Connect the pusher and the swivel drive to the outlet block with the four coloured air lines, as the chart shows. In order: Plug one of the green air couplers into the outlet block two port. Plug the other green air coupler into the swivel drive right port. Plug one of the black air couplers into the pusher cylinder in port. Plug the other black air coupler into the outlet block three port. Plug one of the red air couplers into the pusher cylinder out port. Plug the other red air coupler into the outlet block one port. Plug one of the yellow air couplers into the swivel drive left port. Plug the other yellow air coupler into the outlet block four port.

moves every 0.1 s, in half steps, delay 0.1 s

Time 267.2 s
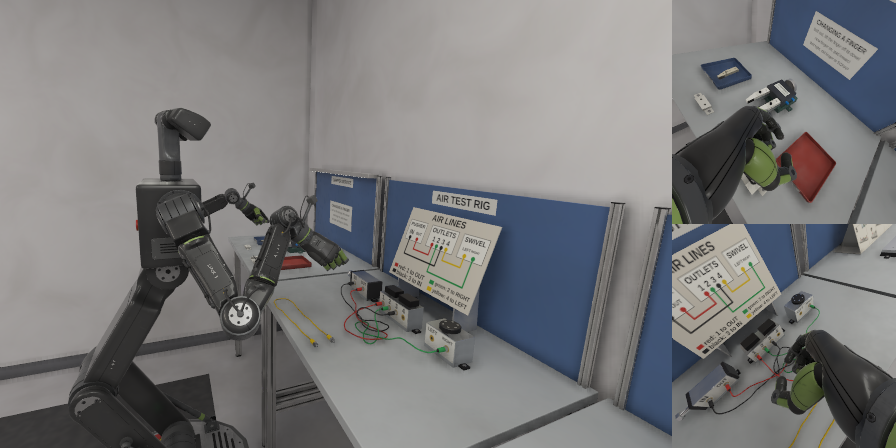C511 R502578510530566569581521445012t517528607i517567608m506543574r490540566l478539560e446598441 L418583676573565481493479403012t517472606i518434607m506456574r490460566l478460559e316580633

B500487500
B500481500
B500475500
B500469500
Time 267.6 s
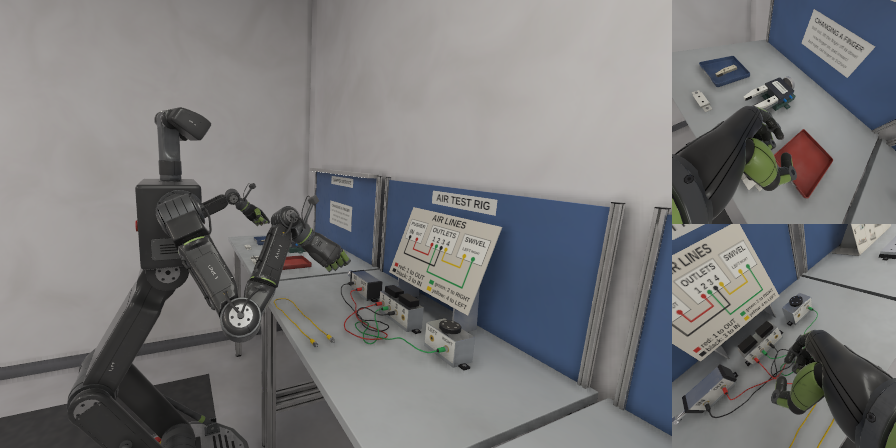C511 R504578506530566569581521445012t517528607i517567608m506543574r490540566l478539560e448598437 L419584672573565480493479403012t517472606i518434607m506456574r490460566l478460559e318580628

B500464500
B501459500
B501454500
B500449501
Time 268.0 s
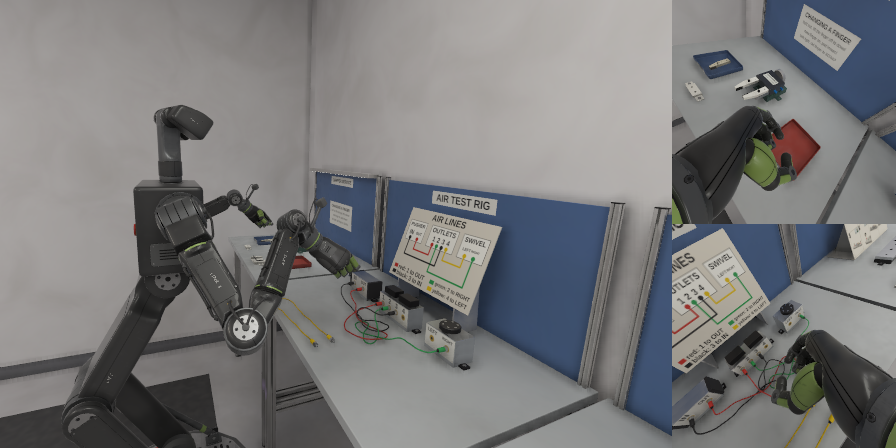C511 R510578492530566569581521445012t517528607i517566608m506543574r490540566l478539560e455598423 L426583658573565481493479403012t517472606i518434607m506456574r490460566l478460559e325580615

B500445501
B500442500
B501438500
B501435500
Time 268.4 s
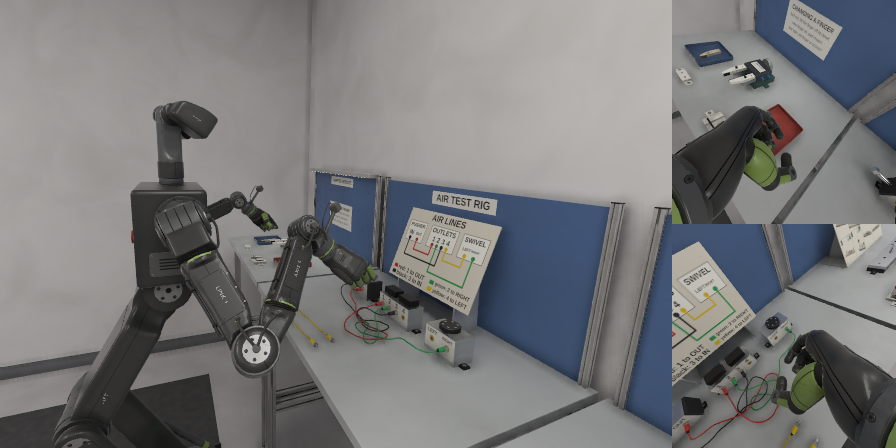C511 R520578472530566569581521445012t517528607i517566608m506543574r490540566l478539560e465598402 L436583637573565481493479403012t517472606i518434607m506456574r490460566l478460559e335580594

B500432500
B500431500
B501429500
B501429500
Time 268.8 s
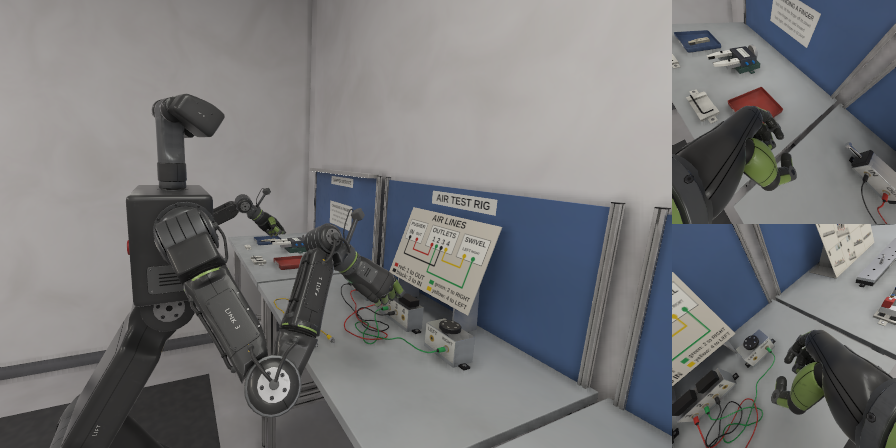C511 R533578446530566569581521445012t517528607i517566608m506543574r490540566l478539560e478598376 L449583611573565481493479403012t517472606i518434607m506456574r490460566l478460559e347580568

B500428500
B500428500
B501429500
B501431501
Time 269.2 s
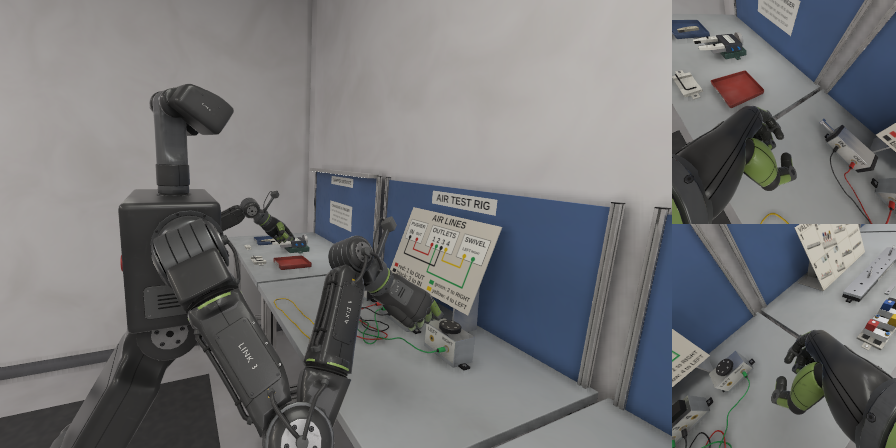C511 R547578418530566569581521445012t517528607i517566608m506543574r490540566l478539560e491598349 L462583584573565481493479403012t517472606i518434607m506456574r490460566l478460559e361580540

B500432501
B500433500
B501438500
B501441500
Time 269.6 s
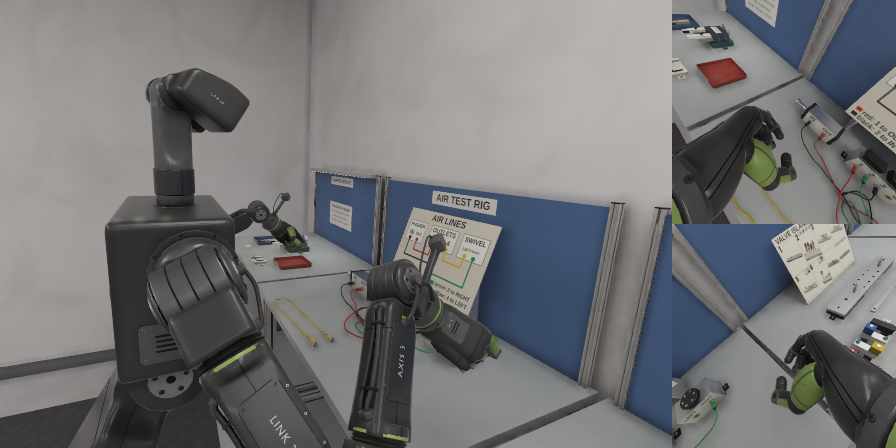C511 R561579389530565570581522445012t517528607i517567608m506543574r490540566l478539560e506597325 L476582554573566481493480402012t517472606i518434607m506456574r490460566l478460559e374581513

B500445500
R501502498 B500448500
B500452500
B500457500
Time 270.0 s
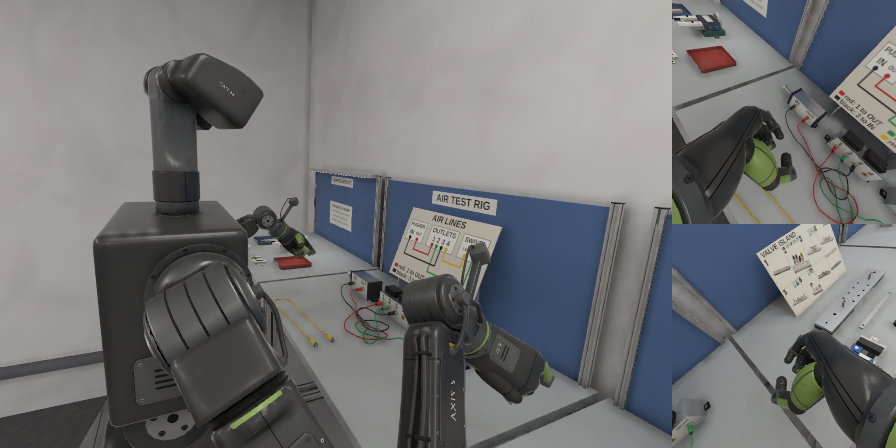C511 R570578369530565569581521445012t517528607i517566608m506543574r490540566l478539560e517597304 L486583535573565481494479402012t517472606i518434607m506456574r490460566l478460559e384581491

B500463500
B501468500
B501474500
B500480500
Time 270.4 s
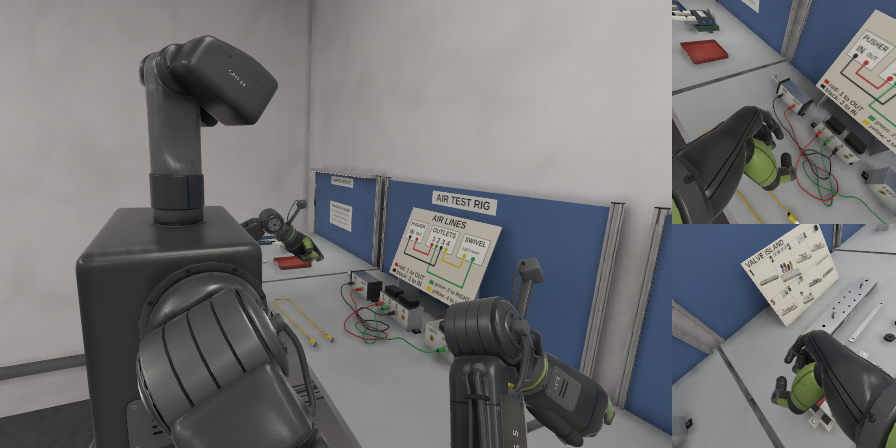C511 R578578354530565570581521445012t517528607i517567608m506543574r490540566l478539560e525597289 L493583520573565481494479402012t517472606i518434607m506456574r490460566l478460559e391581476

B500487500
B500494501
hold
hold
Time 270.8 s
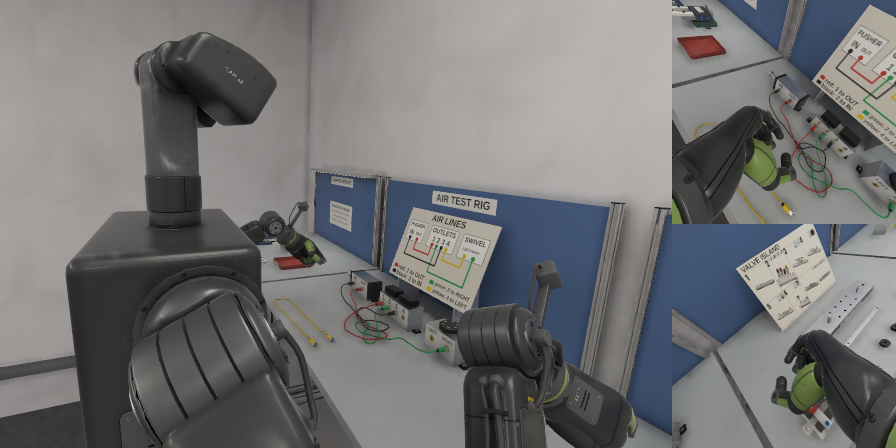C511 R579578349530565569581520445012t517528607i517566608m506543574r490540566l478539560e527597281 L495584515574565481493479403012t517472606i518434607m506456574r490460566l478460559e395580471

hold
hold
hold
R501500502 L498508499502506501500
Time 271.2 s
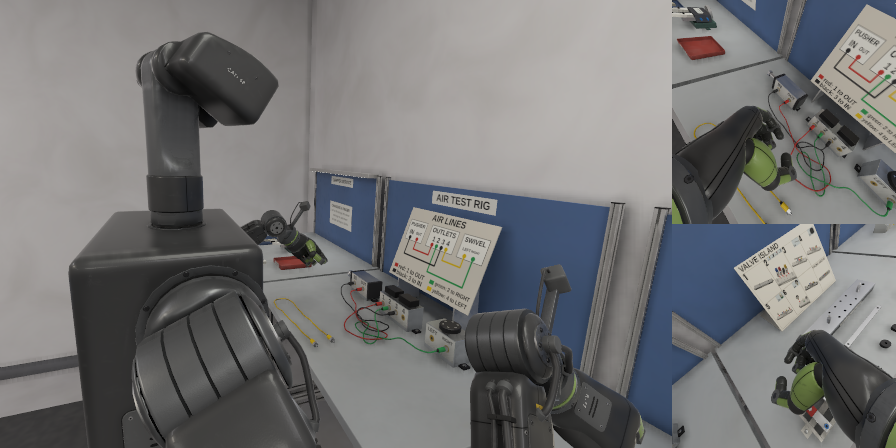C511 R580578348530565570581521445012t517528607i517566608m506543574r490540566l478539560e526597280 L496583514573565481493479402012t517472606i518434607m506456574r490460566l478460559e395580471

L493514494502514501500
L487526488504526499500
L479538484509536498500
L473548478511546499500
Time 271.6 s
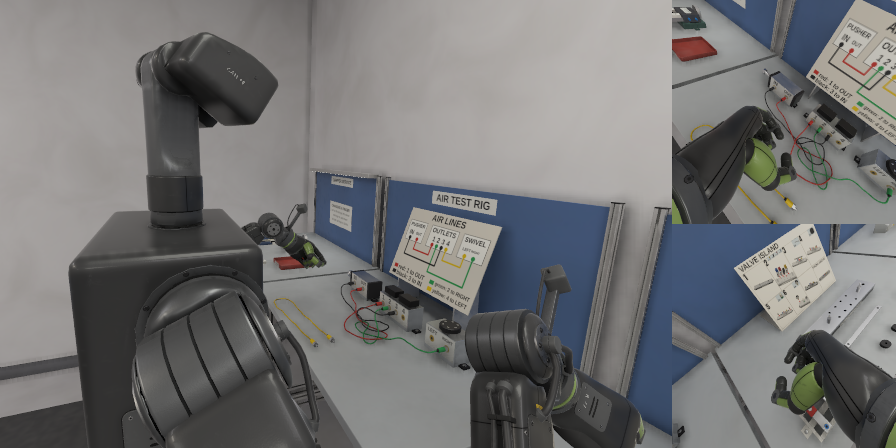C511 R580578348530565570581521445012t517528607i517566608m506543574r490540566l478539560e526597280 L494586512571566475483481403012t517472606i518434607m506456574r490460566l478460559e393582469

L469550475513550499500
L470552473513552499500
L470552473513554499500
L472554472515554500500
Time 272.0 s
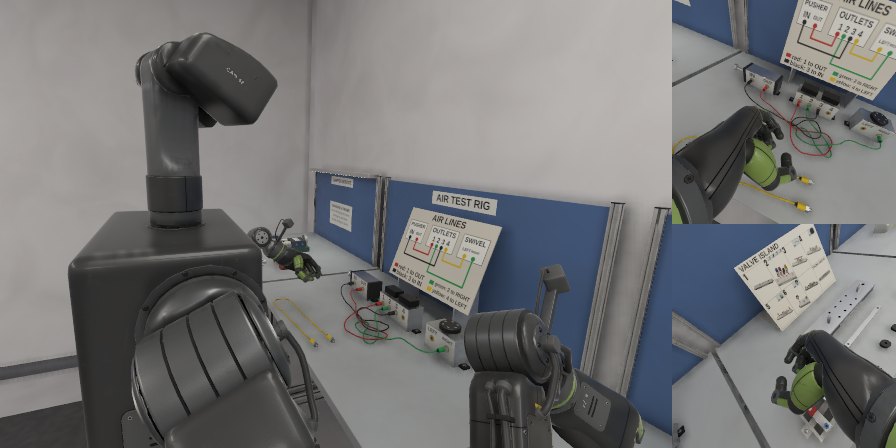C511 R580578348530565570581521445012t517528607i517566608m506543574r490540566l478539560e526597280 L487596505560568458450490414012t517472606i518434607m506456574r490460566l478460559e388587462

L476558467516554502500
L482566460519550505500
L491570454524544511500
L505572450529528516500
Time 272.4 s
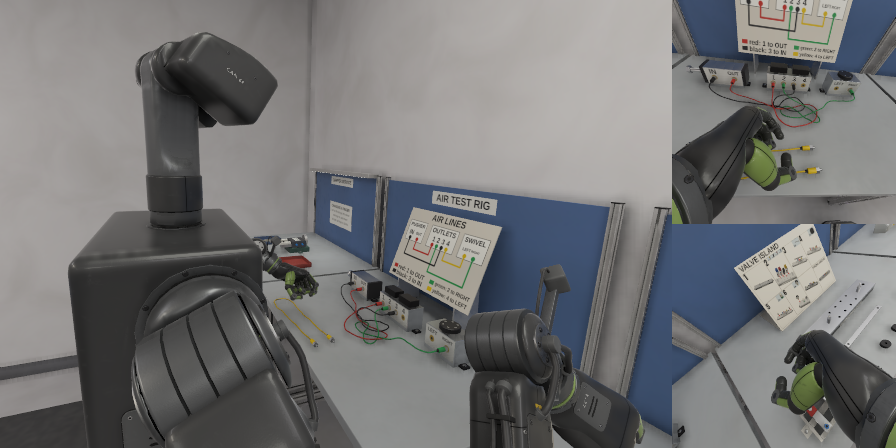C511 R580578349530565570581521445012t517528607i517566608m506543574r490540566l478539560e526597281 L481609497540575447421498438012t517472606i518434607m506456574r490460566l478460559e388589459

L519566451531512516500
L520550464524504512500
L514530479516502508500
L506516491
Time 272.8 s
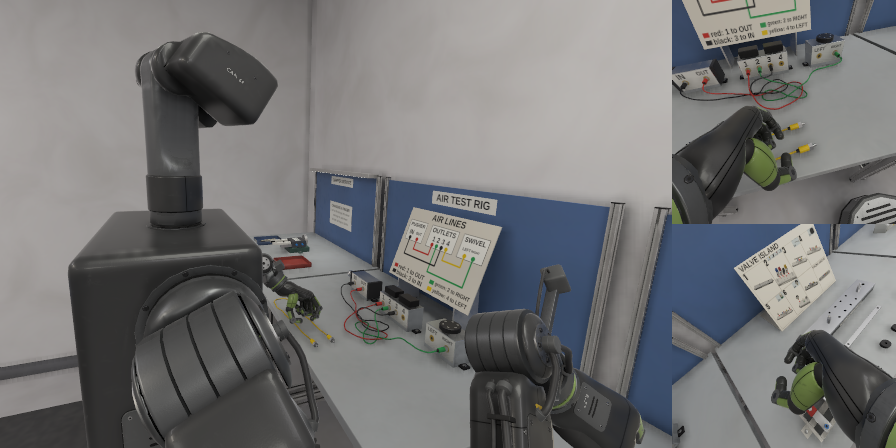C511 R580578348530565570581521445012t517528607i517567608m506543574r490540566l478539560e526597281 L483623487524588459414500449012t517472606i518434607m506456574r490460566l478460559e387590457

L502506499501500502500
hold
hold
hold
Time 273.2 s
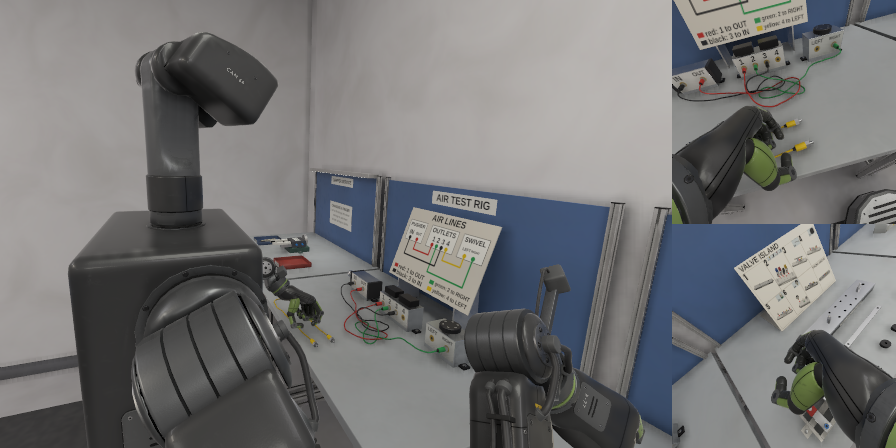C511 R580578348530565570581521445012t517528607i517566608m506543574r490540566l478539560e526597281 L484625486522590462414500450012t517472606i518434607m506456574r490460566l478460559e387590457

hold
L503500503
L503498503
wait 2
L501502502
hold
L504506499
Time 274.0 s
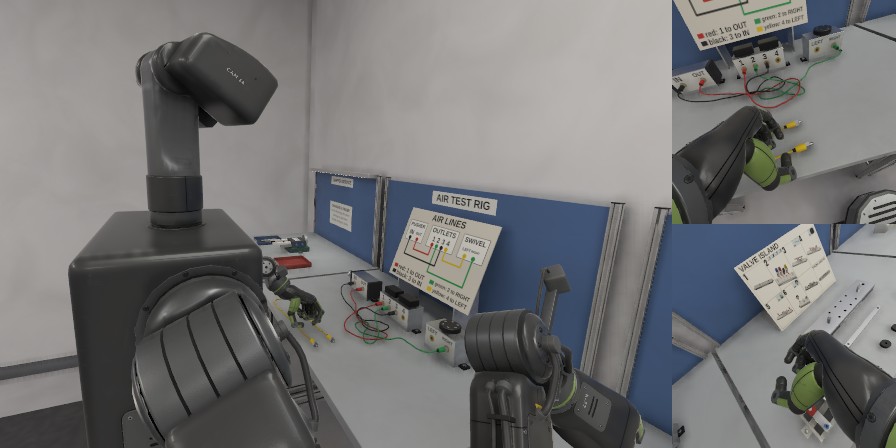C511 R580578348530565570581521445012t517528607i517566608m506543574r490540566l478539560e526597281 L484624486522590462414500450012t517472606i518434607m506456574r490460566l478460559e387590457

L508514492500498500500
L514524485
L518534480
L515540481
